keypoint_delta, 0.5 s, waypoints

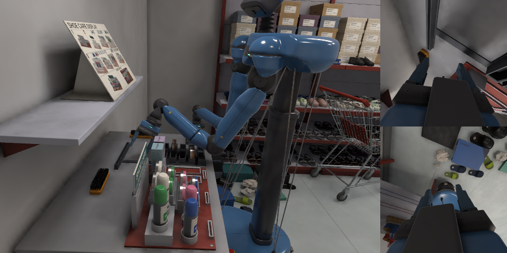R 78 734 1723, -1 100 0, 78 1 62, 59. L -209 518 1077, -39 79 -47, 88 47 7, 70. Base. Camera 1421, 2 35 94, 100 -5 0

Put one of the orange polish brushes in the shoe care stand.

R500500500 L349504401597472476576544478 B500500500
